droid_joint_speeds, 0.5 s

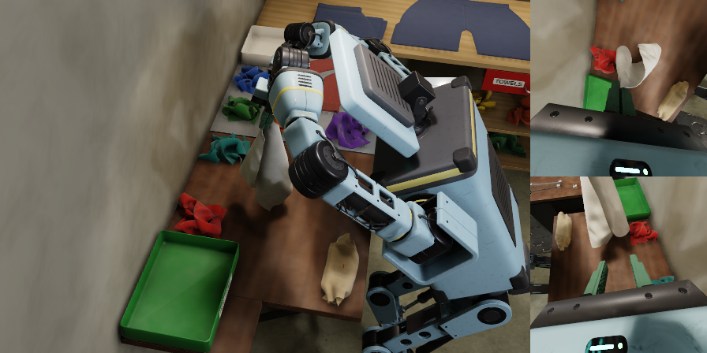R joints 113 62 -56 106 -58 74 -45, 501 -208 281, 14 76 -64, 99 -4 17, 40. L joints 160 15 -92 86 -67 91 -18, 498 17 363, 29 -7 -96, -96 -2 -29, 2. Torso joints 352. Base. Camera 260 1348 1387, 13 -74 -67, -98 -20 3

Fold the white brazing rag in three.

[-0.55, 0.09, 0.15, -0.10, 0.61, -0.26, -0.62, 0.63, -0.04, -0.08, 0.12, -0.16, -0.01, 0.20, -0.05, 1.00, 0.001, 0.000, 0.000, 0.000]
